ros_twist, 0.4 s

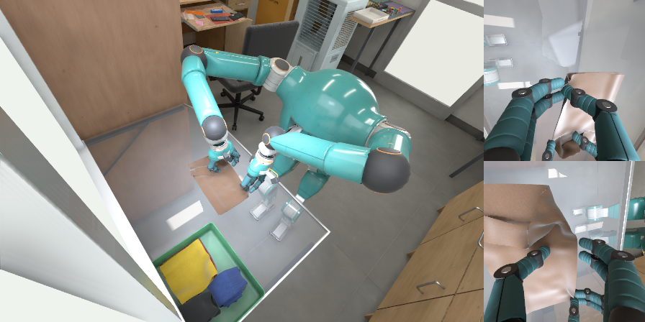R 428 -137 871, -25 1 -97, -95 18 25, 44, tips 0 -31 145, 12 30 147, -12 30 147. L 430 -10 866, 27 -2 -96, 96 -8 27, 0, tips 0 5 142, 12 -8 145, -12 -7 145. Base. Camera 814 228 1574, -50 -38 -78, -71 69 12

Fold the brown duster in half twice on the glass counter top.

right_twist: {linear: {x: 0.011, y: -0.002, z: -0.001}, angular: {x: 0.03, y: 0.22, z: 0.02}}
right_gripper: {position: 0.044}
right_thumb: {thumb_x: 0.000, thumb_y: 0.000, thumb_z: 0.000}
right_index: {index_x: 0.000, index_y: 0.000, index_z: 0.000}
right_middle: {middle_x: 0.000, middle_y: 0.000, middle_z: 0.000}
left_twist: {linear: {x: 0.000, y: 0.000, z: 0.000}, angular: {x: 0.00, y: 0.00, z: 0.00}}
left_gripper: {position: 0.000}
left_thumb: {thumb_x: 0.000, thumb_y: 0.000, thumb_z: 0.000}
left_index: {index_x: 0.000, index_y: 0.000, index_z: 0.000}
left_middle: {middle_x: 0.000, middle_y: 0.000, middle_z: 0.000}
cmd_vel: {linear: {x: 0.000, y: 0.000}, angular: {z: 0.000}}
